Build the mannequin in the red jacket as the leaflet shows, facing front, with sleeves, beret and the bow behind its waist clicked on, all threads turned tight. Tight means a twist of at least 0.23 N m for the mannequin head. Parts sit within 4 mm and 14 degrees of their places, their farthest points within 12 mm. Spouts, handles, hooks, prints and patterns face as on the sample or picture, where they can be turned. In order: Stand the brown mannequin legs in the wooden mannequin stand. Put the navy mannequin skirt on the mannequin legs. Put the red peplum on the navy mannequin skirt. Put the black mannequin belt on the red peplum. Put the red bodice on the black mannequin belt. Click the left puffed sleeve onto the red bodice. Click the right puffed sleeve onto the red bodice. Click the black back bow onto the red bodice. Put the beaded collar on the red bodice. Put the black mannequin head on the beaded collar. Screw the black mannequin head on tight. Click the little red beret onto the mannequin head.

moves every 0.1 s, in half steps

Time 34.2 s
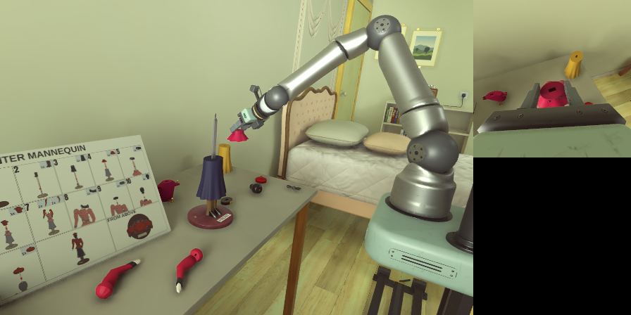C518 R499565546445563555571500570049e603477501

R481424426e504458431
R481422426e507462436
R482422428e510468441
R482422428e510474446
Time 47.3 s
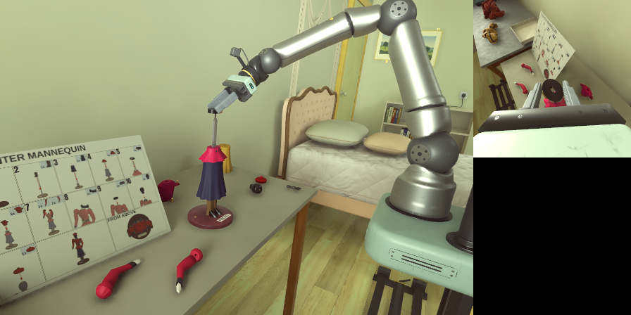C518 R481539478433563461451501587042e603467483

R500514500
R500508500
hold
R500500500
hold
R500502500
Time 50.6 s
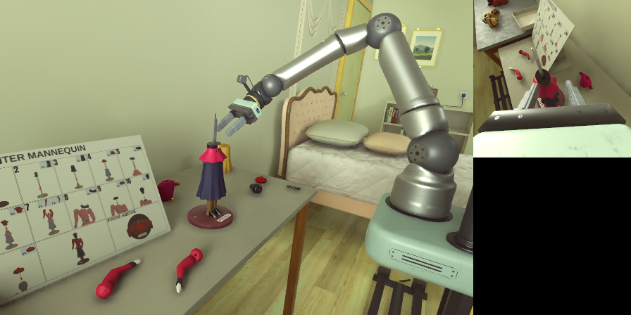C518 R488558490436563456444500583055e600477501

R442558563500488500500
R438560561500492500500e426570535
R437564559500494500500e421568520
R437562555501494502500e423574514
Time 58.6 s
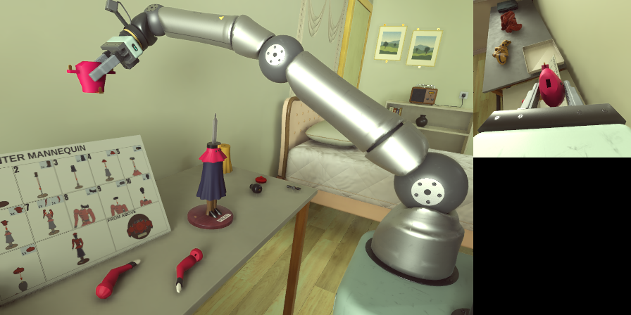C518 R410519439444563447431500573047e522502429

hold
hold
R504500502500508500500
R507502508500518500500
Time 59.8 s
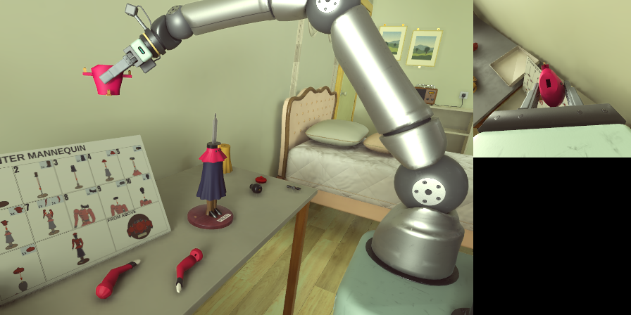C518 R417521445424563481476501597047e543475415

R519502517500538500500
R519502517500538500500
R521504516500538500500
R521504516500538500500
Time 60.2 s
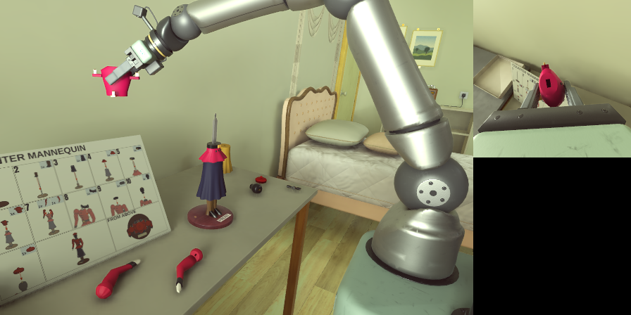C518 R421522449422563504505500600047e547470406

R522504518502540499500e500490443
R521504516502538499500e491496432
R521504516500538500500e483500427
R522506518499540498500e477508423
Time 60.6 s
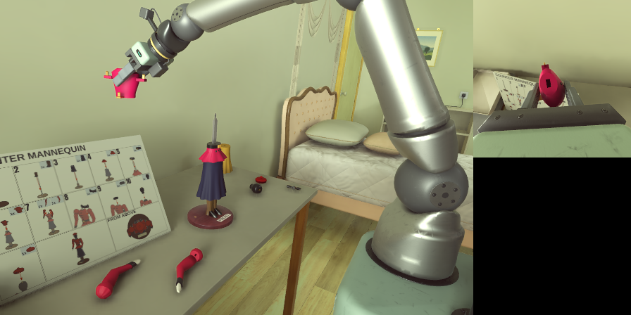C518 R426523453428563529537500593047e546469392

R522504515500540500500e471516420
R522504515500538500500e465526414
R523504517500538500500e457536412
R525504516502538499500e450548411
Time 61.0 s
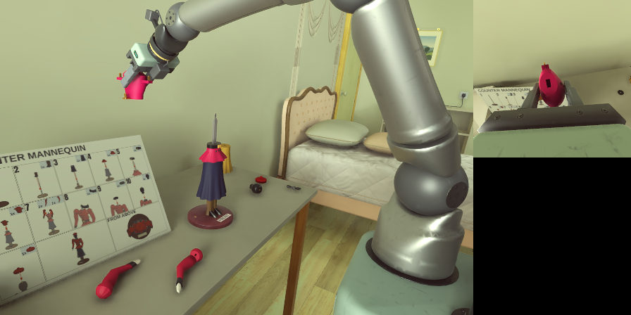C518 R432524457439563548562501578047e539474375

R527504515502540499500e444560414
R525504516502540499500e439572422
R524504514500538500500e439580433
R526502513500538500500e444578449
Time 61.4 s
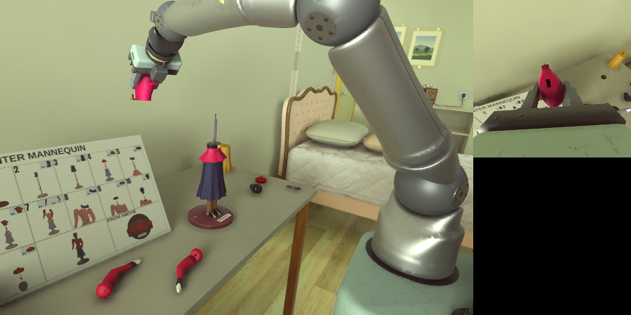C518 R437524460455563564582501557047e527488358

R526504513502538499500
R527506515502540499500
R527506515500540500500
R526504513500538500500
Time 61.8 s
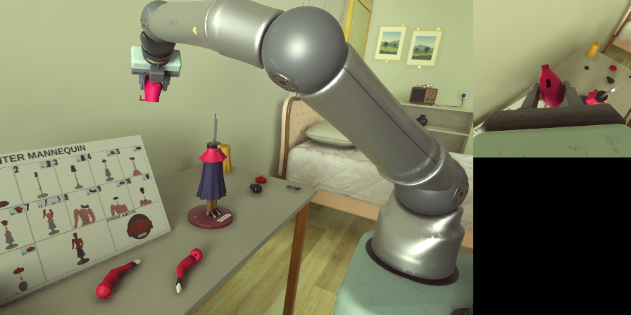C518 R443525463476563574595501530047e517502353

R528504512499538498500
R529506511499538498500e466552513
R528506512500538500500e463556519
R527504510500538500500e466548526
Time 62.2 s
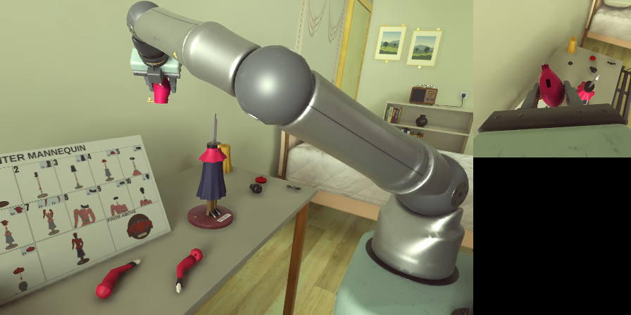C518 R449526465498563578600501502047e510513355

R527504510500538500500
R528504509500538500500
R527504507500538500500
R527504507500538500500
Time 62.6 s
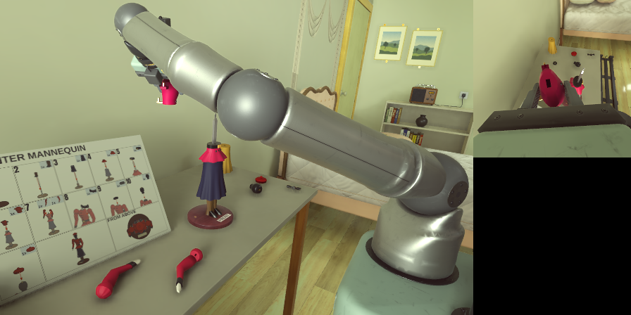C518 R454527467518563576597501476047e504520363

R527506507500538500500
R527504507500538500500
R525504507500536500500
R522504506499534498500
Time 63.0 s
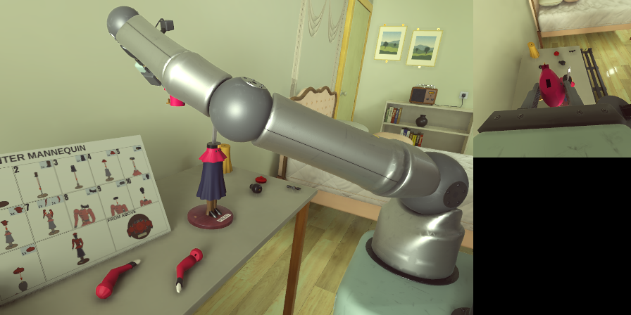C518 R461528468541563566585501447047e501523374

R516502504499524498500
R513502502498516501500
hold
R501500502500502500500
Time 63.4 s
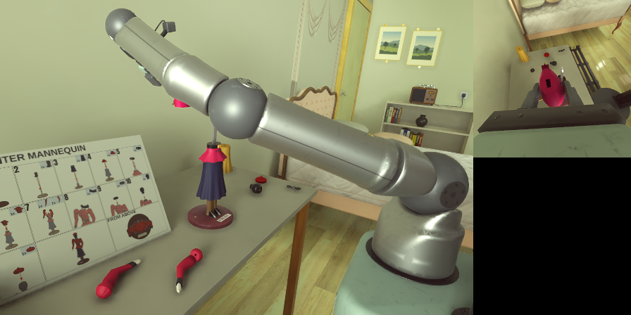C518 R464528469549563560577501436047e500524380

hold
hold
hold
R519502510
R541504523
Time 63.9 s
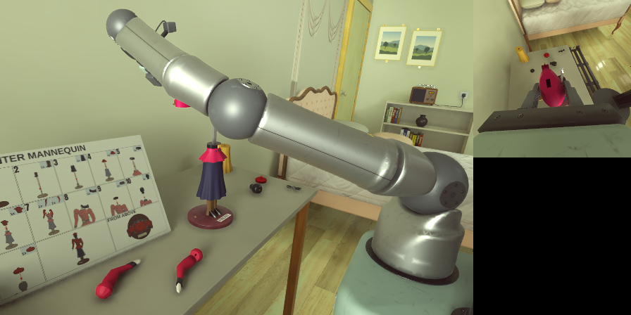C518 R465528470550563560577500436047e500524379

R556504530
R564504535e499518478
R568504535e496520484
R564506535
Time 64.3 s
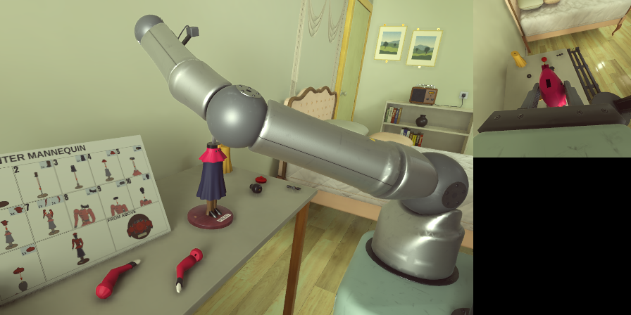C518 R479530477550563560577500436047e500526374

R549508525
R529514515
R511516507
R504514502
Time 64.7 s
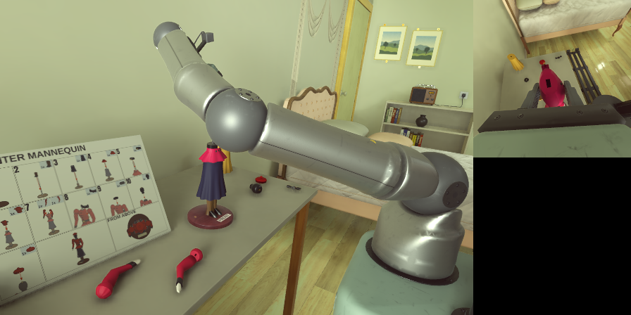C518 R486532481550563560577500436047e500527373

R500514500
R499512498
R498508501
hold
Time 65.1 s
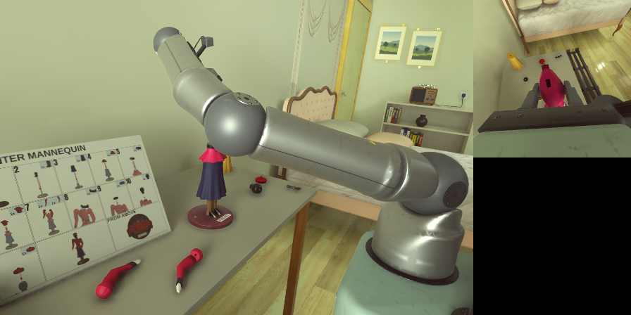C518 R486535481550563560577500436047e499529372

R500500500
hold
R500502500
R500512500
R500524500
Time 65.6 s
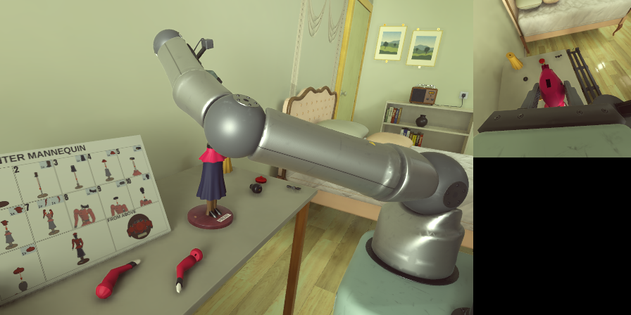C518 R486537481550563560577500436047e499529372

R500532500
R500536500
R500548500
R500560500
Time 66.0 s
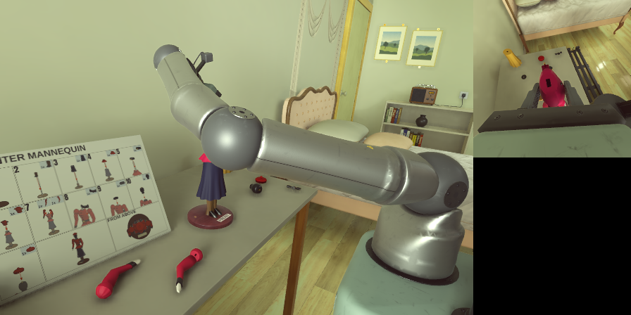C518 R486546481550563560577500436047e499534370

R500558500
R500546500
R500534500
R500524500
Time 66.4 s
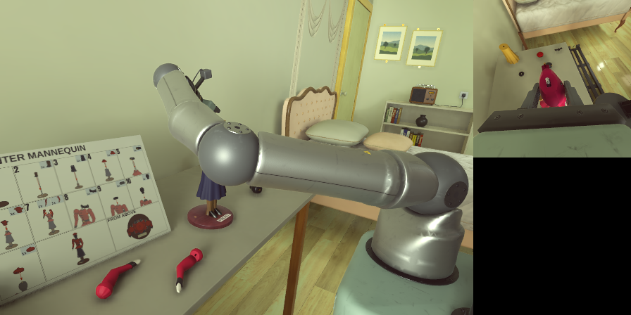C518 R486555481550563560577500436047e498540368

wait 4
R501500502
hold
hold
R501500502500500500513
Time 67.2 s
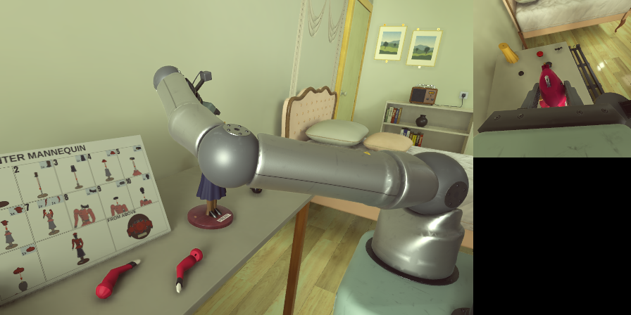C518 R486556481550563560577500436047e498541368

hold
hold
hold
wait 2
R489484485
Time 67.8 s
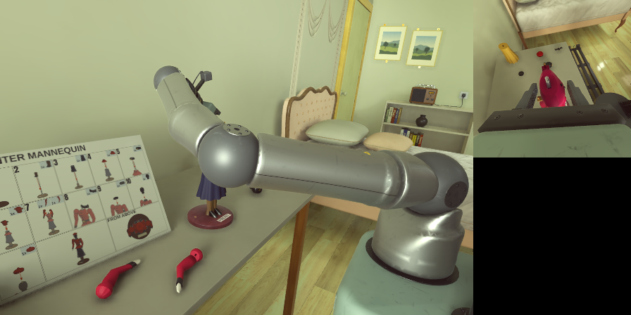C518 R486556481550563560577500436060e498541368

R476470470
R467460459493494499500
R468460456486486499500
R479472463481480499500
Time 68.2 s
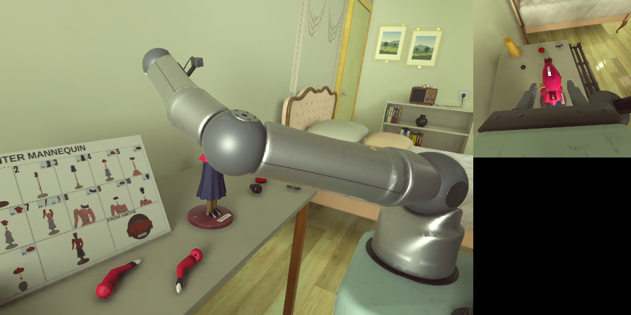C518 R480548473547566559580497440060e500534365

R490488474477474499500
R497496483474472499500
R501498486474474499500
R500502484473474497500
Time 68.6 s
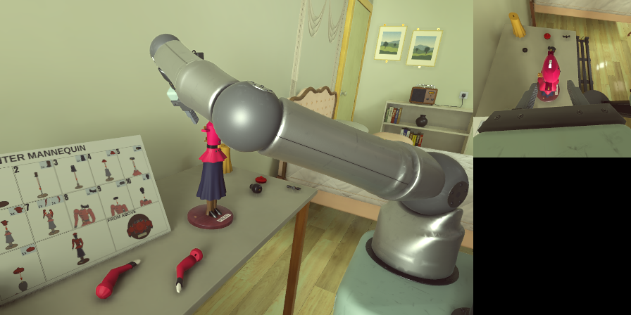C518 R479547468535577553591485461060e503524362

R502500483473472497500
R502500483472472500500
R500500484472474500500
R500500484474472499500
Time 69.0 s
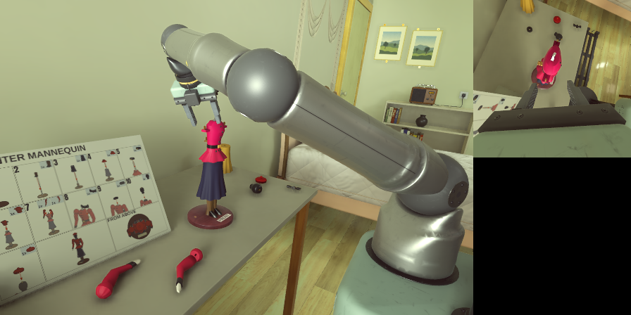C518 R479547465526587542596478485060e508513362

R502500483475472500500
R502502483475472500500
R503504485475470500500
R503506485478470501500
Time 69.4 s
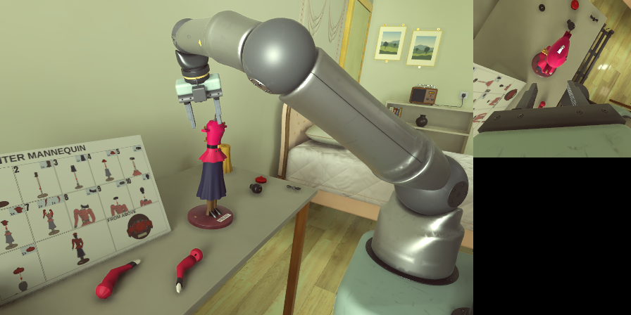C518 R480547461517594530597478511060e513503364

R502506483479470503500
R499508482478470506500
R502508483478470506500
R502510483481468506500
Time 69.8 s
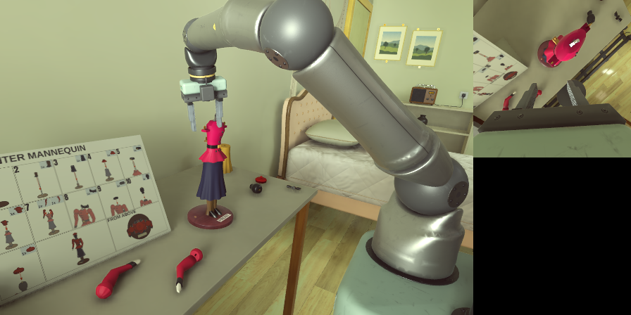C518 R480549457510598519593484533060e518494367

R501512481482468508500
R502514483482468508500
R500516484483468510500
R502518483483468510500
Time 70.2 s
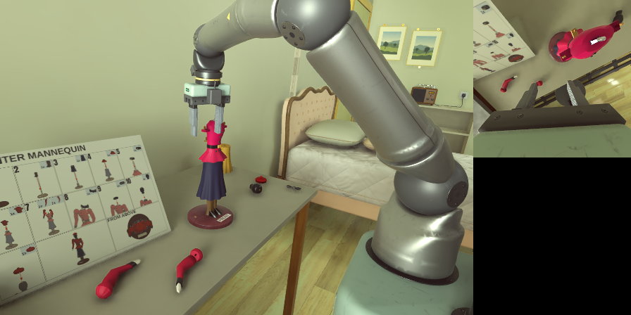C518 R480552454500600507582496557060e524487371

R502516483484468512500
R500518484485468513500
R502520483486470515500
R502522483487470514500
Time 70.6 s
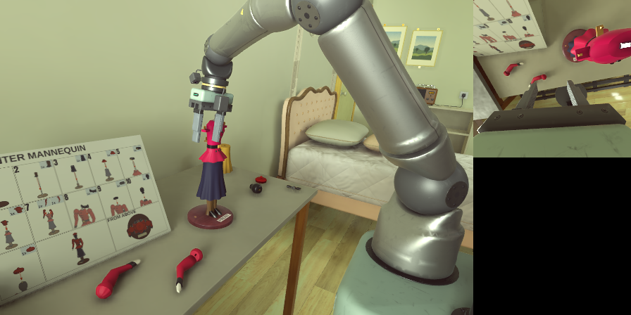C518 R480557449489599492564513576060e529481376

R502524483488468516500
R500524484489468518500
R500524484488470519500
R502528483488470519500
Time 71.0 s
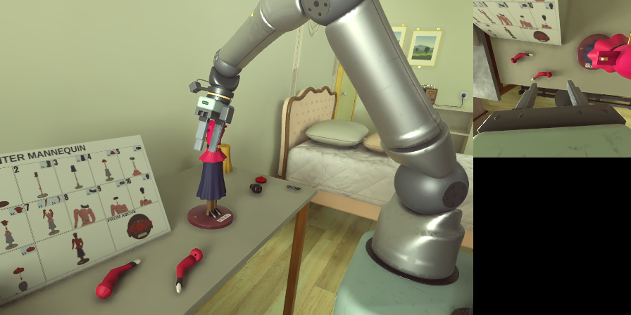C518 R480562445479596479541528587060e533477381

R502530483490470519500e505496525
R502530483491470521500
R500532484492470523500
R501534486493470525500
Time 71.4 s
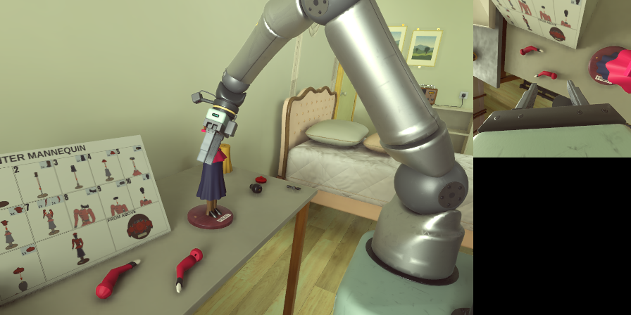C518 R480569442470590468515538591060e534476387

R502536483495472524500
R502538483495472524500
R502538483496472525500
R503540485495474528500
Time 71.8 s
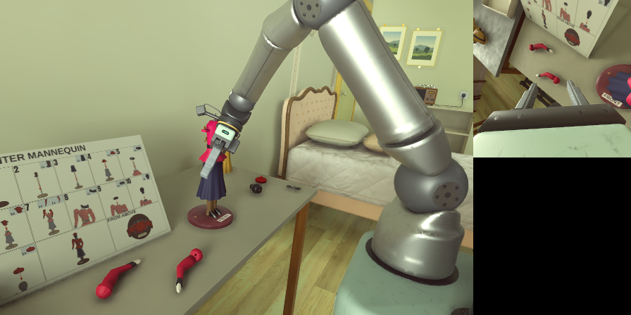C518 R481578438462582457488541590060e533477394

R503542485495474528500
R501544486498476529500e477524532
R502544483498476529500
R502544483499476531500
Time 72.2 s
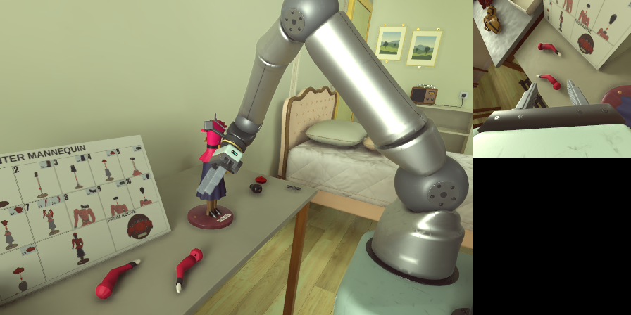C518 R481586435454573449465539585060e528482402

R501546486499478531500
R503546485499478531500
R503546485500478532500
R503546485500480532500
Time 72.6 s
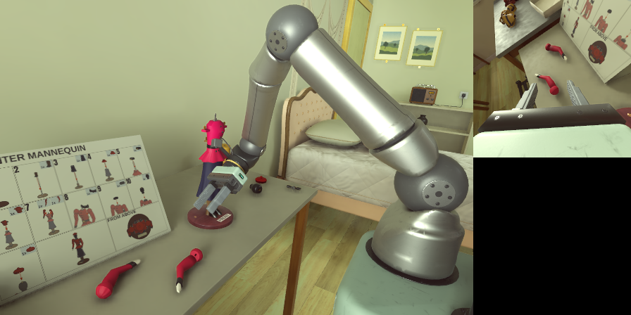C518 R481596431448560440443528577060e523490411

R504548484499480531500e470554540
R505548485499478531500
R504546486499478531500
R504542486499480531500
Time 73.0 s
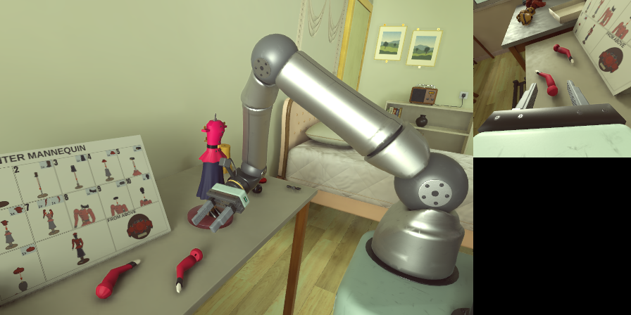C518 R482607428445547431427513567060e517502421

R504540486500482528500
R503530489500488521500
R502520492498492513500
R502510496499496507500
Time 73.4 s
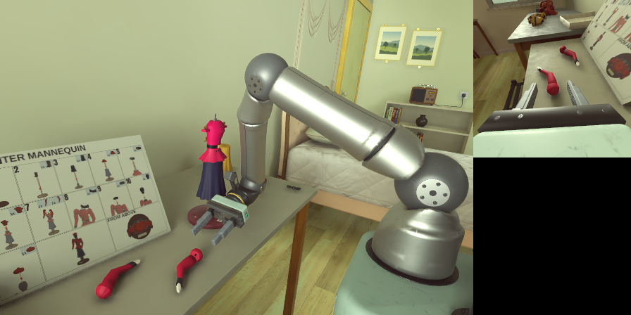C518 R483614425446537425419500559060e514511427

R500502500501498502500
R500498500
hold
hold
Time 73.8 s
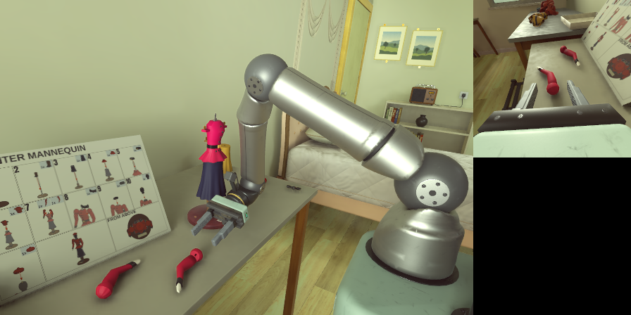C518 R483614426446538425419500558060e514512427

R492516491500500500488
R486532480
R485538478
R486534483e482530492
